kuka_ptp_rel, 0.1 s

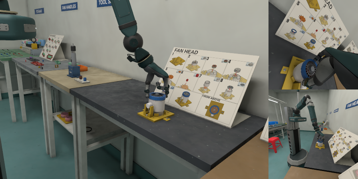R joints 11 60 99 -16 -11, 633 -98 90, -2 -11 -99, 100 -3 -2, 44, tips 15 5 125, 15 85 126, 6 44 70. Torso joints 781. Base. Camera 321 -860 343, 26 93 -27, 97 -26 4

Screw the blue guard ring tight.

PTP_REL {A1 0.57, A2 0.10, A3 1.21, A4 -2.24, A5 10.89}
GRIP(29.6)
SET_middle({middle_x 0.0, middle_y 0.0, middle_z -1.4})
